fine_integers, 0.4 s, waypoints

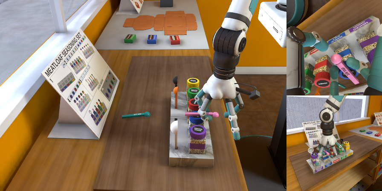R 398 422 116, 4 0 -100, 100 6 4, 47, tips 0 -30 133, 108 -35 133, 19 26 133, -19 26 132, -106 -34 135. Base. Camera 545 1164 660, 9 -84 -53, -100 -8 -4
39820,42220,11636,21347,22618,484,4697,0,-3007,13251,10797,-3512,13336,1888,2633,13258,-1871,2593,13223,-10598,-3435,13501,0,0,0

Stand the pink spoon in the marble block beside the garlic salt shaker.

39840,42259,13007,21349,22618,482,4676,0,-3082,13257,11240,-3673,12951,1829,2548,13284,-1840,2565,13280,-11204,-3670,12953,-2,0,-1
